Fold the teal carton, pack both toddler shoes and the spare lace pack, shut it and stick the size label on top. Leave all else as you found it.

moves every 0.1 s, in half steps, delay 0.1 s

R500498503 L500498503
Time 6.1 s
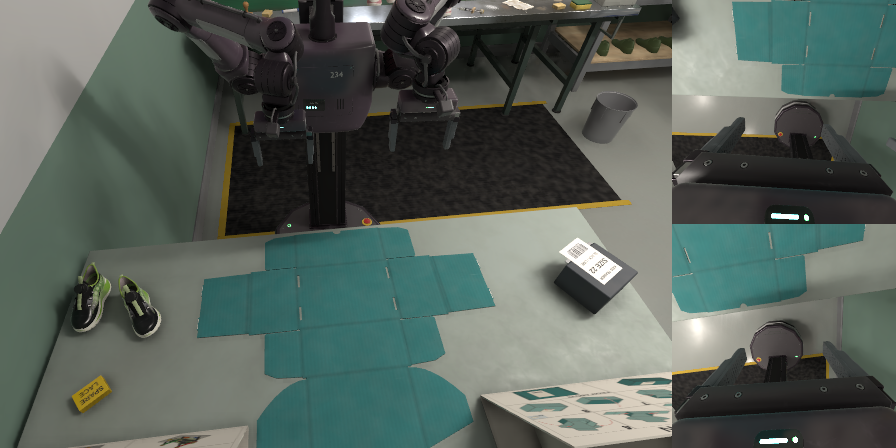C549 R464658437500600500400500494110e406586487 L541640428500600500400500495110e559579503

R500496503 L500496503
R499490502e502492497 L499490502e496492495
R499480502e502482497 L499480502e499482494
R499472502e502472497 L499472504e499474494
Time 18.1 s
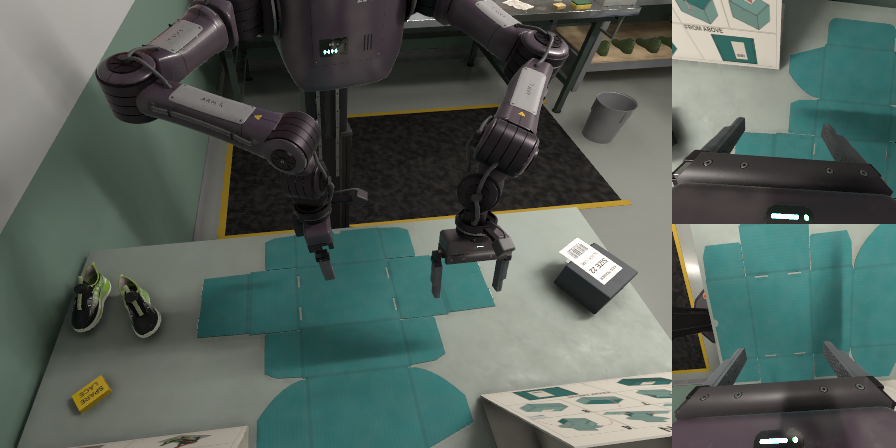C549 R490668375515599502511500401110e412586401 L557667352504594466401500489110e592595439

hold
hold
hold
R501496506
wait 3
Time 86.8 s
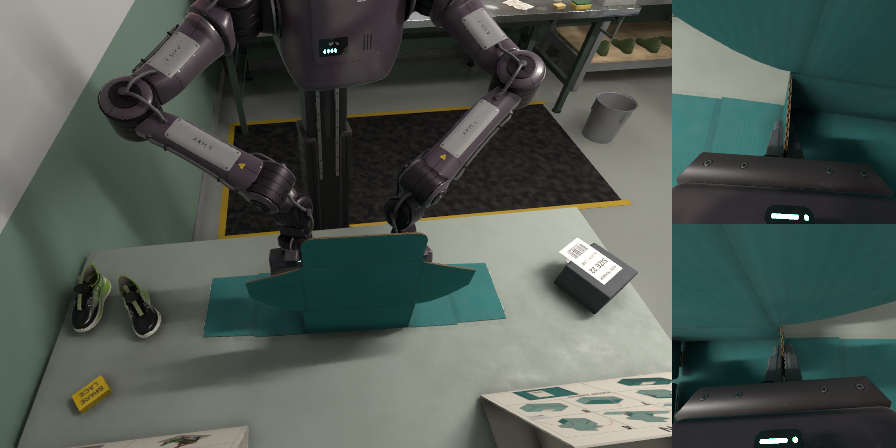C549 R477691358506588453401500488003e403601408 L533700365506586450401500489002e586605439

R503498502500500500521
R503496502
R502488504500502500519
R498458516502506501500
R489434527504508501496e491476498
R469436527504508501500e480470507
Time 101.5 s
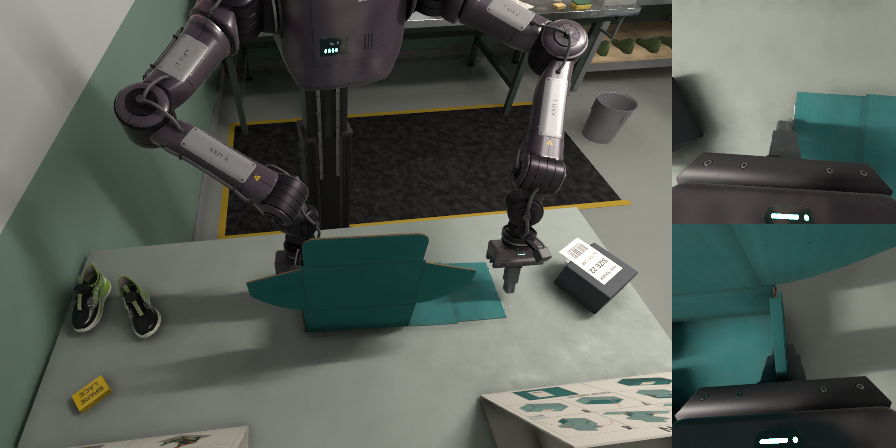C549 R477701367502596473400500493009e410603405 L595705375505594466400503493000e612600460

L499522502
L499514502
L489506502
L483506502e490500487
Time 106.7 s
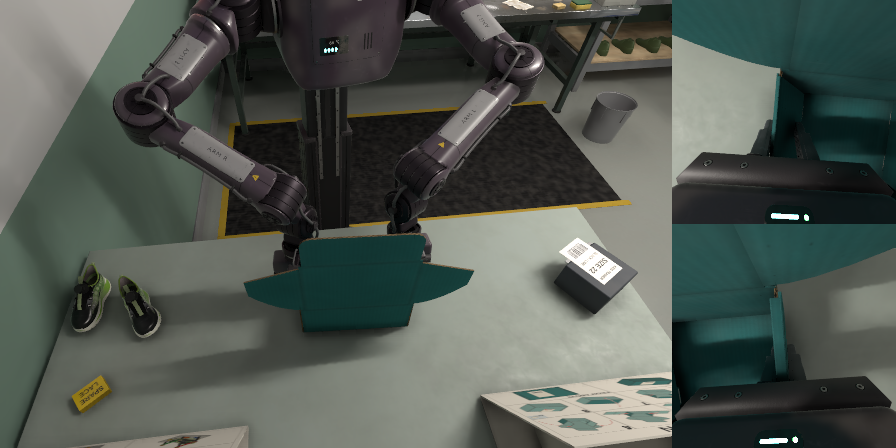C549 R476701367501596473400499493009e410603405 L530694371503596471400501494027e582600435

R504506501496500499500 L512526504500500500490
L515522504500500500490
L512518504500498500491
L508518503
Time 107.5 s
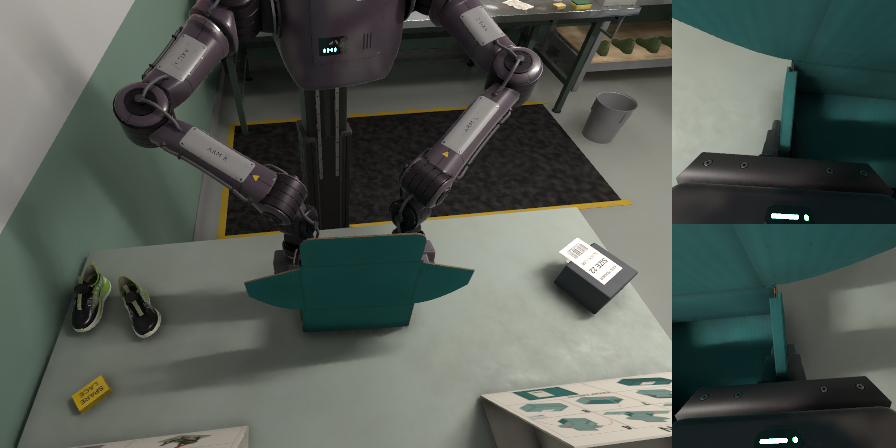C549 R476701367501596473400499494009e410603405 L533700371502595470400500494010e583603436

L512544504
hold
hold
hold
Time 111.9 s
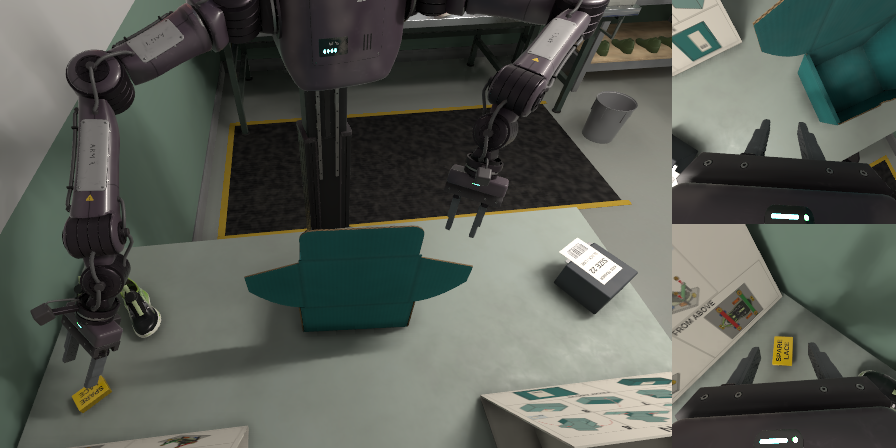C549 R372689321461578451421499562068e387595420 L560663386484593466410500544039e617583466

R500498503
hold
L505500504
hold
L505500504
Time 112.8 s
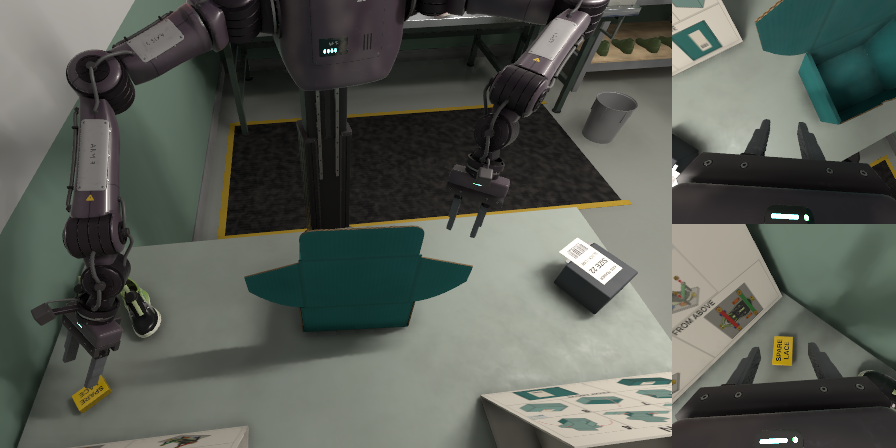C549 R372689321461578451421499562068e387595420 L560663386484593466410500544039e618583466

R498526496502500497500
R497548490505502494497
R494568485506502492500
R494568488505500494500
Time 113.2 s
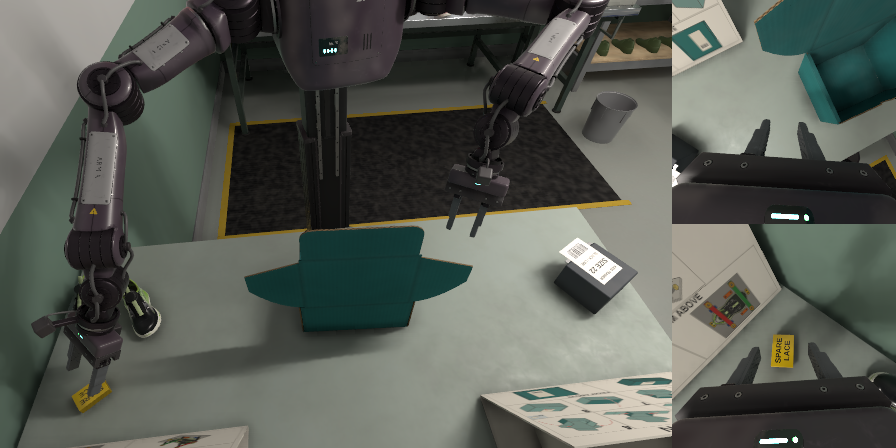C549 R371698319463581454422500562068e392599417 L560663386484593466410500544039e618583466

R496550495501500498497
R499526502
R501508506
R501498506500500500500
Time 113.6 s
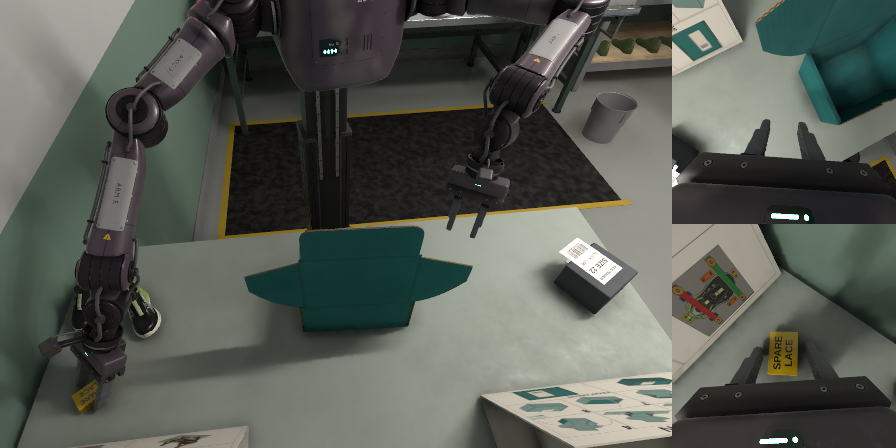C549 R370708317465582455422501562062e402608412 L560663386484593466410500544039e618583466

R502496504
R502496501500500500474
hold
R502496504
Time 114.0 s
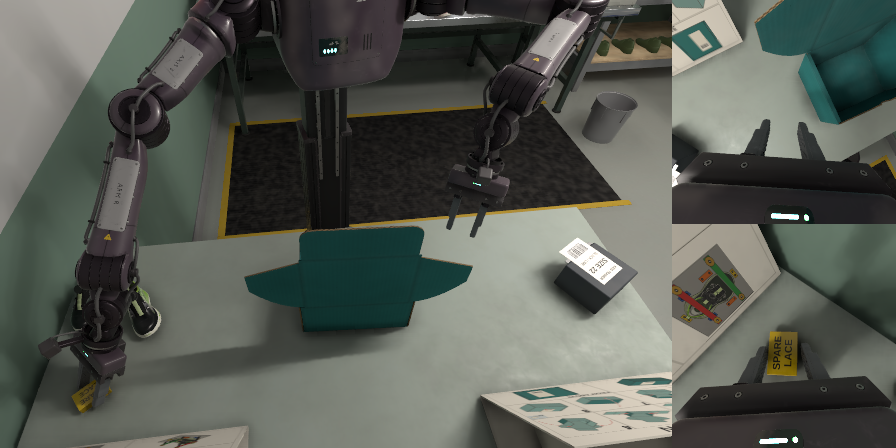C549 R370708317465582455422501562041e403609412 L560663386484593466410500544039e618583466

hold
hold
hold
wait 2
R501494506
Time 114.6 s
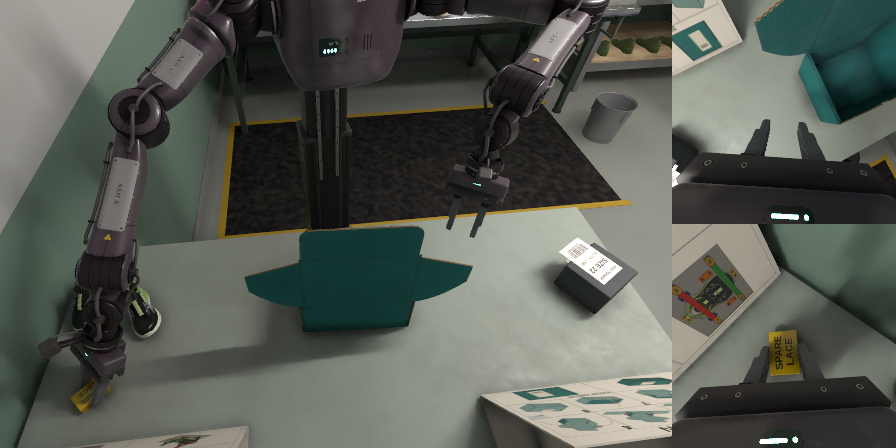C549 R370708317465582455422501562039e403608412 L560663386484593466410500544039e618583466

hold
hold
hold
R505482506499500502500
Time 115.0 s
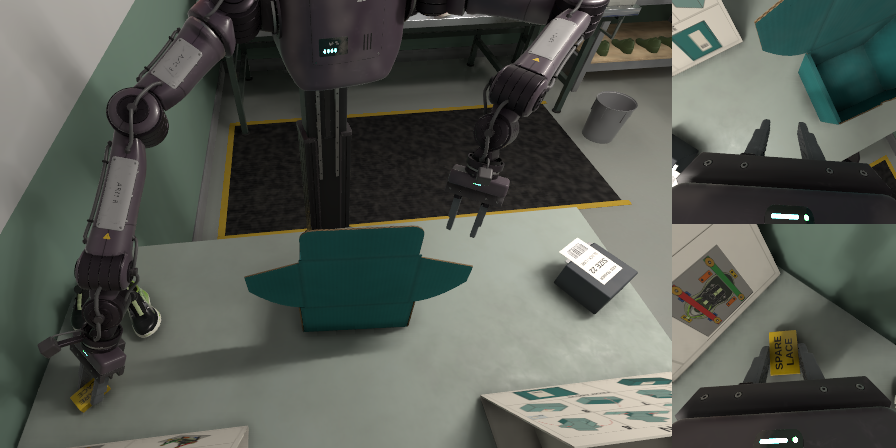C549 R370708318465582455422501562039e402608412 L560663386484593466410500544039e618583466

R506462509
R510436513498500503500e459452517
R515418519498496503500e450444522
R526422532502488501500
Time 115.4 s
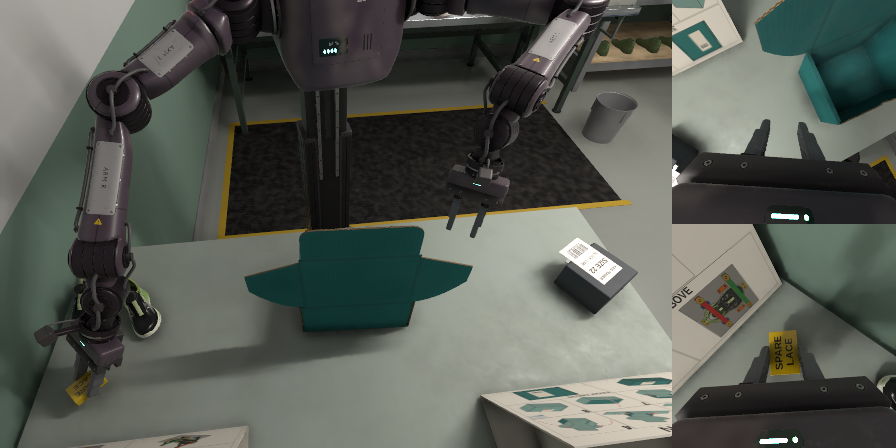C549 R372698319463581454421500562039e395602415 L560663386484593466410500544039e618583466

R539436545506480499500
R552448554507472498500
R560458563509468494500
R563462566511466496500
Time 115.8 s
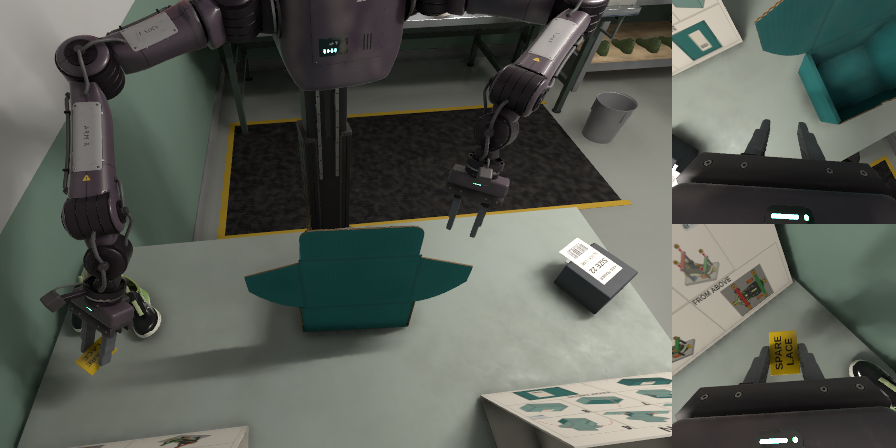C549 R381685330472583451412499548039e382591426 L560663386484593466410500544039e618583466

R563464566511464496500
R562464567512464494500
R563466566512466494500
R567470564511468496500
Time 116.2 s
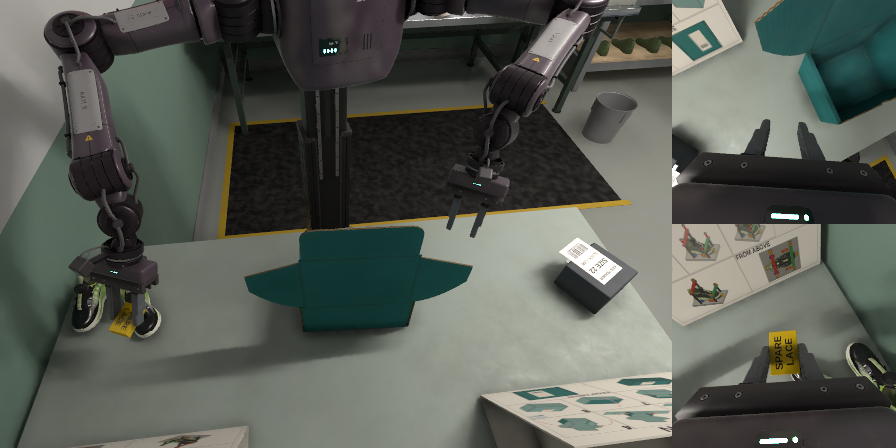C549 R394677344488588453403499523039e374585439 L560663386484593466410500544039e618583466

R573478563511470498500
R581486562511476498500
R587492561511480498500
R589496558510480500500
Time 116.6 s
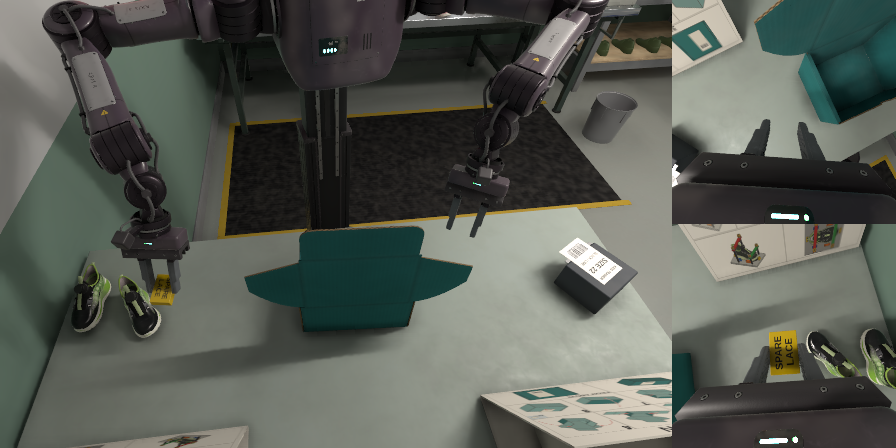C549 R411673358499591459400499502039e372583445 L560663386484593466410500544039e618583466

R589500558510482500500
R591500559510484500500
R593498556510484500500
R592496548509486502500e527510442
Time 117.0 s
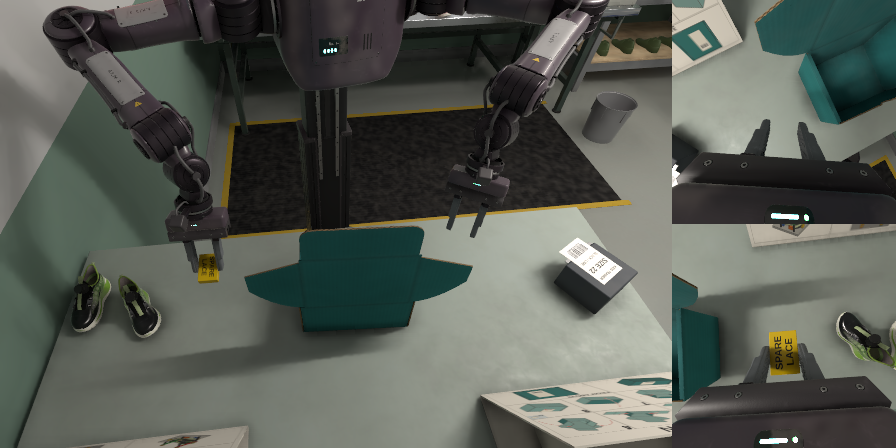C549 R431673371503594466401499488039e373584441 L560663386484593466410500544039e617583466

R593496536507490500500e534508433
R597494518506496499500
R601496506506502499500
R602494498504504501500
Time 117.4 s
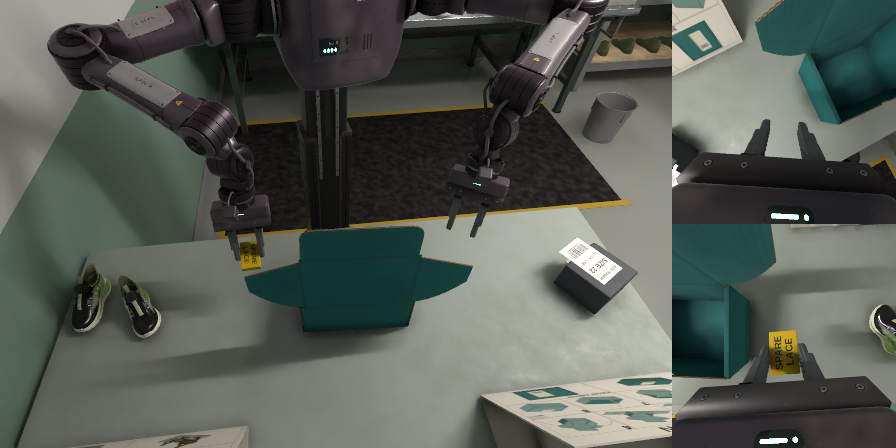C549 R452672377505596471401500483039e381586428 L560663386484593466410500544039e617583466

R602494495502506501500
R605492495503506500500e595502419
R605492495503506500500e600484425
R602492495500506500500e607472436
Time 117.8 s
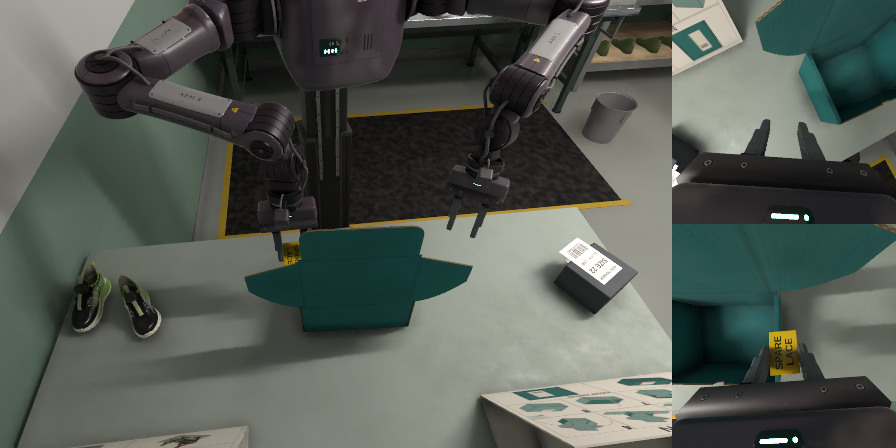C549 R475671375503597474401500487039e399589408 L560663386484593466410500544039e618583466

R600492494500506500500e606474447
R598492494503506500500e604478459
R589492495503506500500e599482470
R565494497e572500485 Le497504498
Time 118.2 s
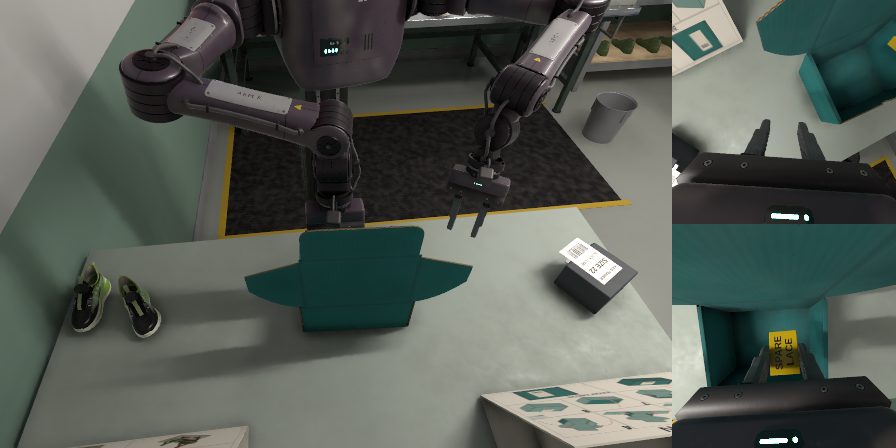C549 R497670373502597475400500492039e423583397 L560663386484593466410500544039e618583466

R540496498501502498500e542518494
R517498501 Le498494493
hold
hold
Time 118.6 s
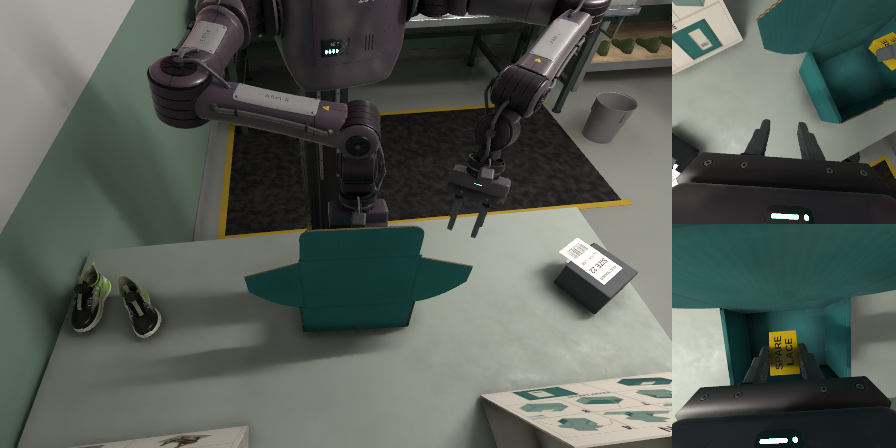C549 R506669373502597476400500494039e433584395 L561663386484593466410500544039e618583466

hold
hold
hold
R497500500
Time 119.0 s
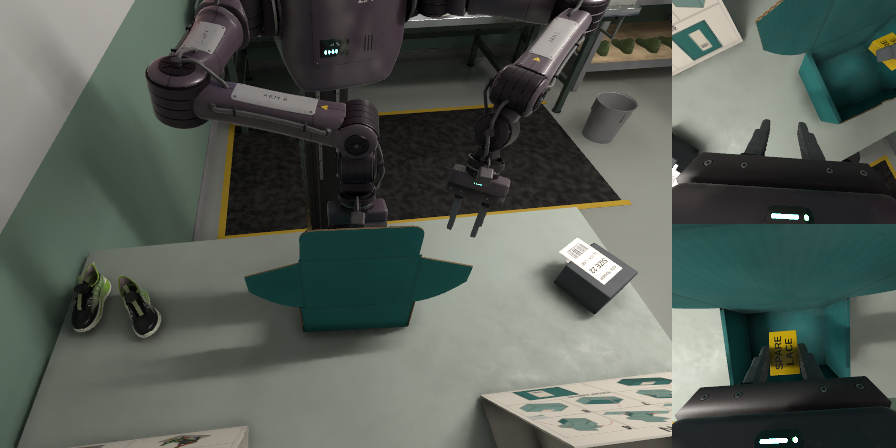C549 R505669373502597476400500494039e433584395 L560663386484593466410500544039e618582466

R496502499
hold
hold
hold
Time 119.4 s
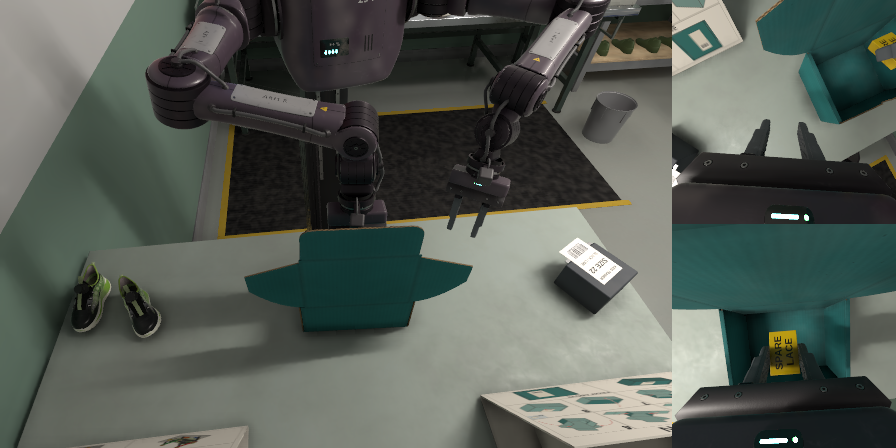C549 R505669372502597476400500494039e433585395 L560663386484593466410500544039e618582466

R496516502
R496536502502502501500
R496556502504502501500
R496570502506500499500
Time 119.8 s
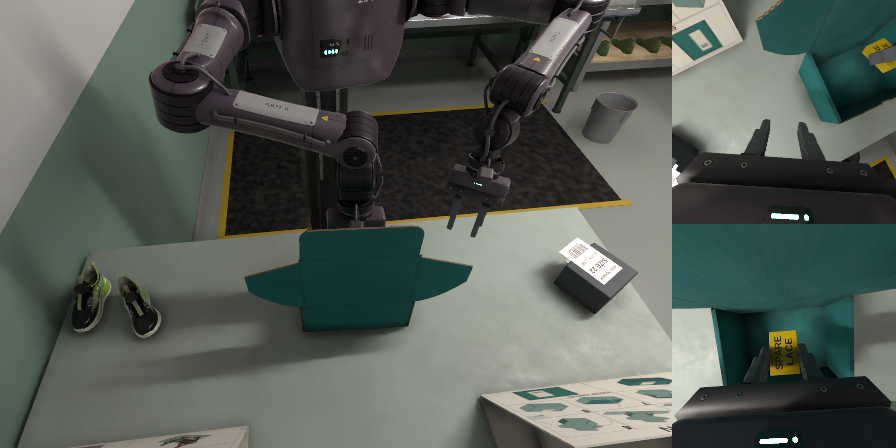C549 R505675372501597477400500495039e433587395 L560663386484593466410500544039e618582466

R495576504506500499500
R496576502504500501500e515532504
R496570502503500500500e518526503
R496564502503500500500
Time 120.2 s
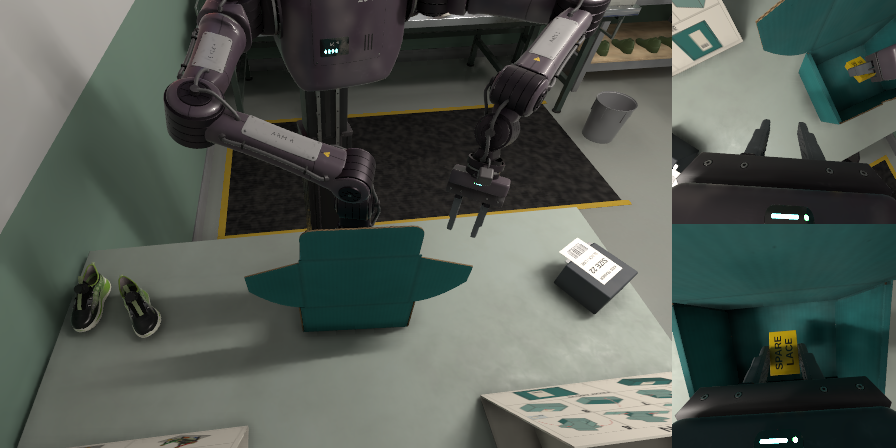C549 R504692372500598481400499495039e436595395 L560663386484593466410500544039e618582466

R498550503
R498536503
R498524503
R499514502500500500513
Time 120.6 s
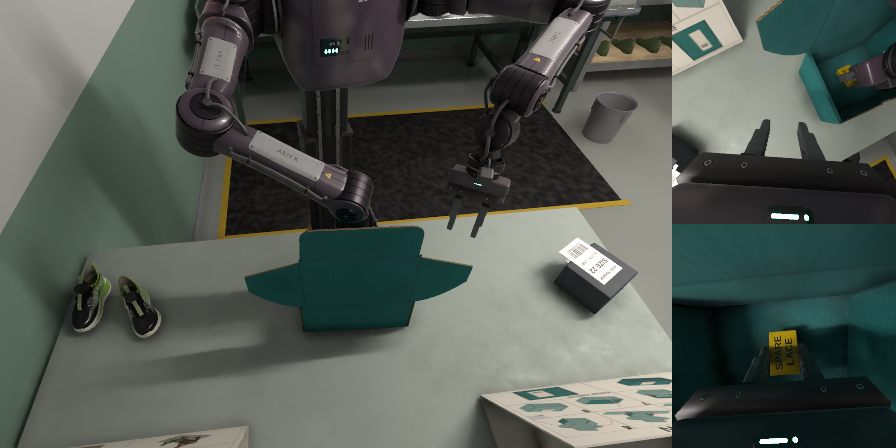C549 R504703372500598482400499495039e438600396 L560663386484593466410500544039e618582466

hold
hold
hold
hold
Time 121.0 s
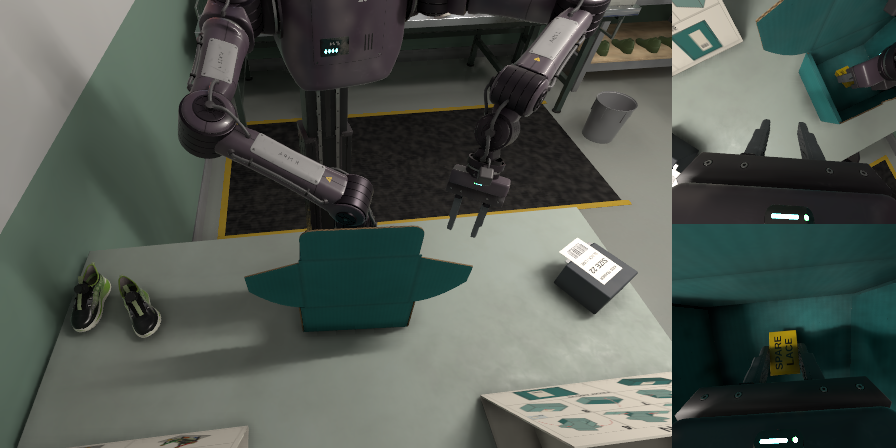C549 R504704372500598482400499495041e439601397 L560663386484593466410500544039e618582466

hold
hold
hold
R498478503
R498452503
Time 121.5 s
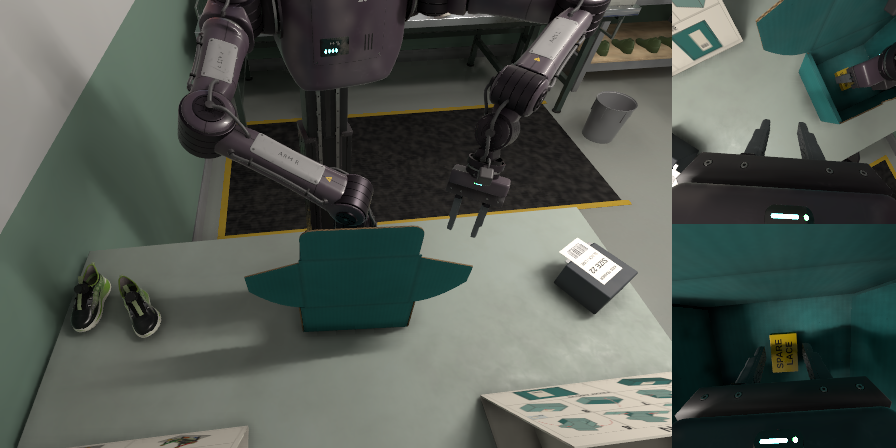C549 R504704372500598482400499495052e439601397 L561663386484593466410500544039e618582466

R499426502
R496410502500500500497e486452492
R485410503498498499500
R471420505498494499495
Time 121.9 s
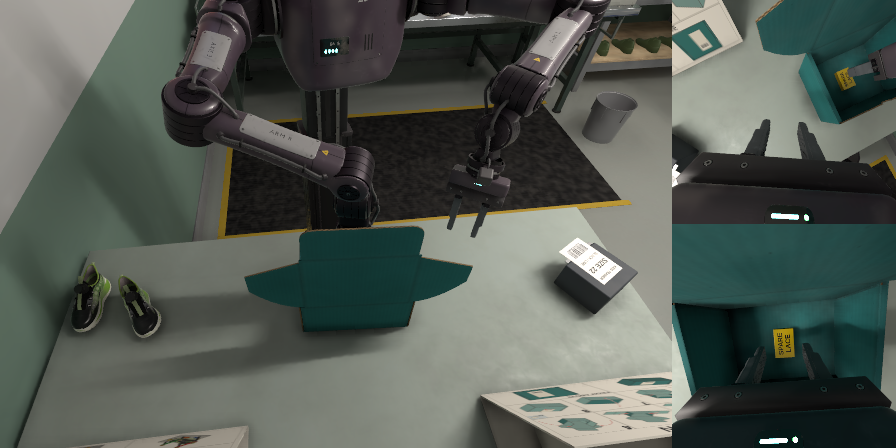C549 R503687372501598482400500494052e435594395 L560663386483593466410500544039e618582466

R447440507496486499500
R424458510494480498500
R409470514492478497500
R406474514490476497496
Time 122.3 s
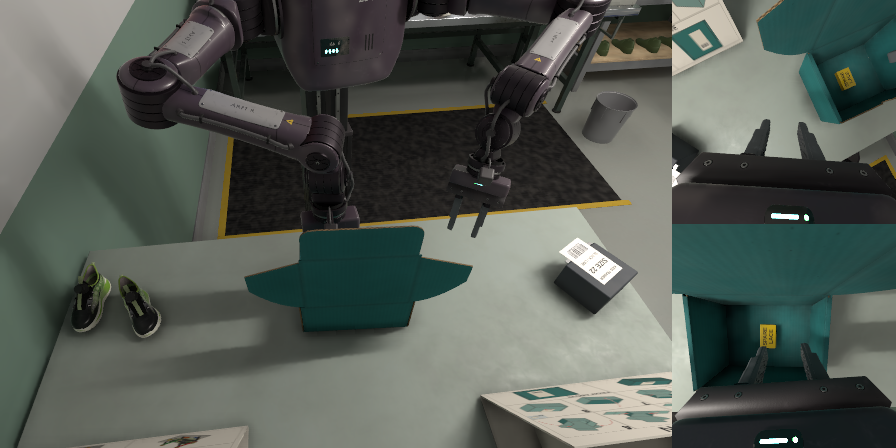C549 R490675374505597478402501483047e420587398 L561663386483593466410500544039e618582466

R405476516490474497500e395482561
R406474514492476497500
R408474515492476497500
R408474515491476498497
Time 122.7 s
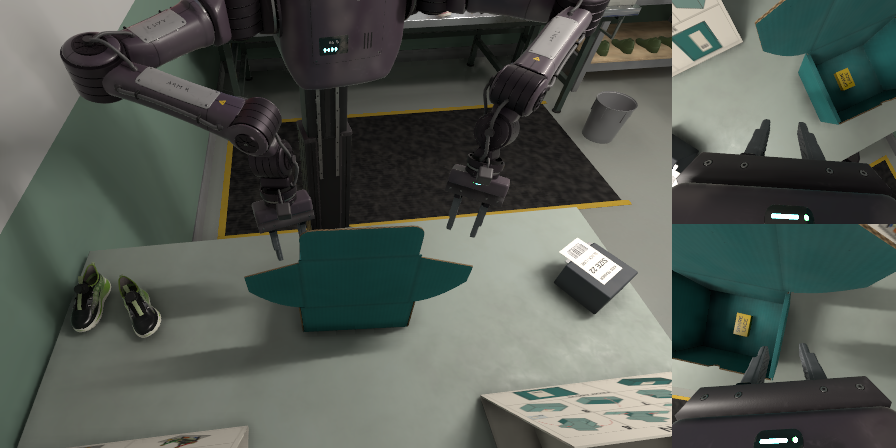C549 R469669377512596473407502464043e395583412 L560663386484593466410500544039e617582466

R409474514490476497500
R416476514492478497500
R439482511494484498500
R464488505496490499500
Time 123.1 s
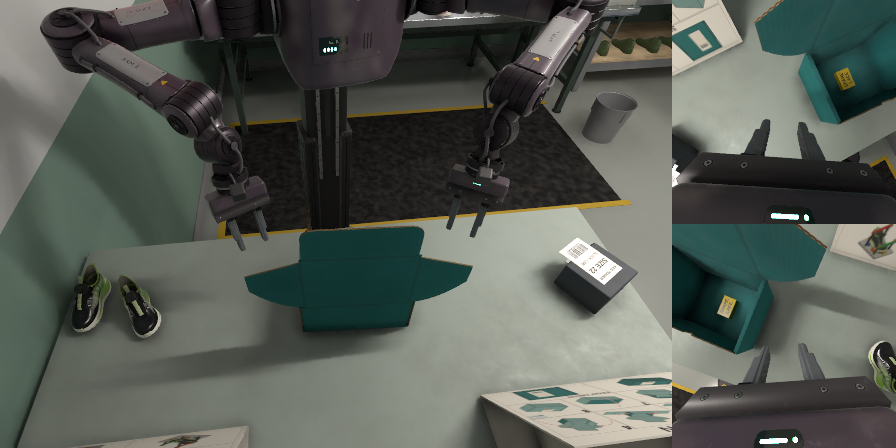C549 R450664380519593469414501449040e376582436 L560663386484593466410500544039e617582466

R483496502
hold
hold
hold
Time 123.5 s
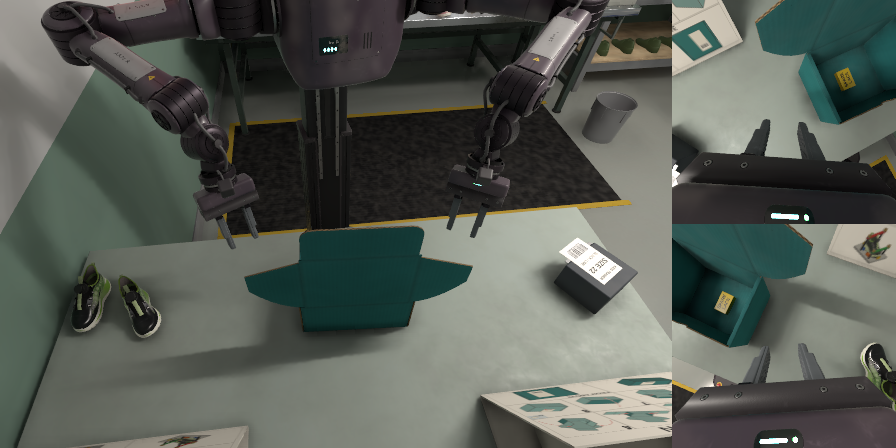C549 R447663379521593469416501446040e373582443 L560663386484593466410500544039e617582466

hold
hold
R501496506
hold
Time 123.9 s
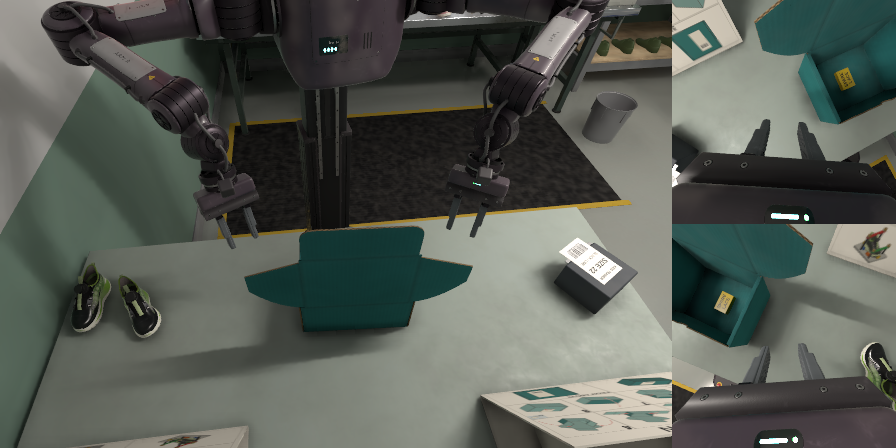C549 R447663380521593469416501446040e373582443 L560663386484593466410500544039e617582466

hold
hold
B498501495
B493504481
B486508464
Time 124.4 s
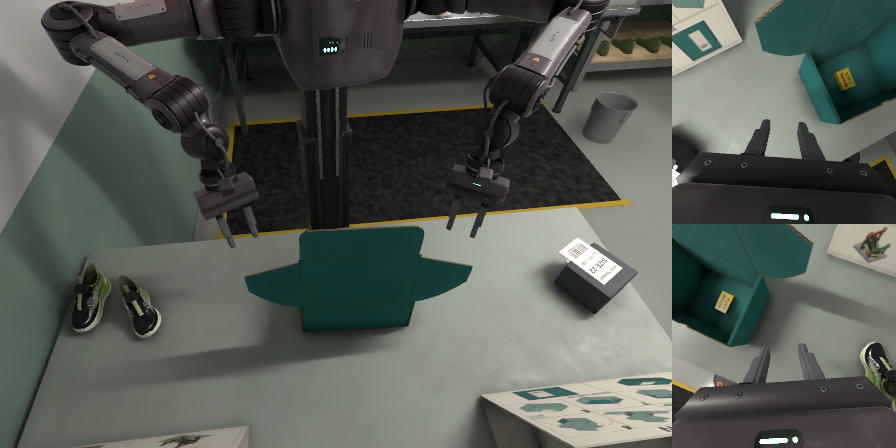C549 R446663380520593469416501446040e372582444 L560663386483593466411500545039e617582466

B480511450
B477512444
B479511447
B484509458
